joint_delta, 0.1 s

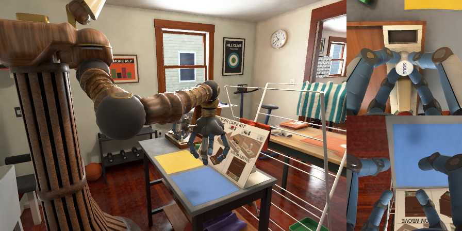R joints 96 77 -93 123 78 -95 -12, 464 -528 192, -1 0 -100, 78 63 -1, 75, tips 0 -48 179, 48 0 179, 0 47 179, -47 0 179. L joints 29 60 -82 88 67 -95 97, 677 45 71, -10 -9 -99, -76 -64 13, 27, tips 0 23 178, 23 0 178, 0 -24 178, -24 0 178. Torso joints 416. Base. Camera -6 -1088 539, 47 86 -22, 87 -49 -3

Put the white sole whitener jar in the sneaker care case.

R499500500500500500500499t500500500i500500500m500500500r500500500 L500500500499500500500499t500501500i501500500m500499500r499500500 B500500500
